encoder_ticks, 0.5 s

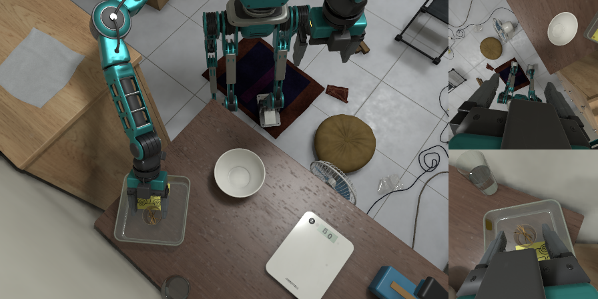R joints 89 41 -123 60 -108 29 -128, 679 -386 86, 63 -12 -77, -18 -98 1, 74. L joints 132 17 -109 82 -50 92 -121, 437 51 408, 0 0 -100, 0 -100 0, 94. Torso joints 192. Camera 850 -195 1024, -33 3 -94, 9 100 0
3057,2510,654,2729,815,2374,590,74,3551,2239,811,2983,1479,3093,675,94,192

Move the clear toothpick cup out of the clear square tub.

2988,2468,694,2609,971,2357,394,76,3551,2239,811,2983,1479,3093,675,94,192
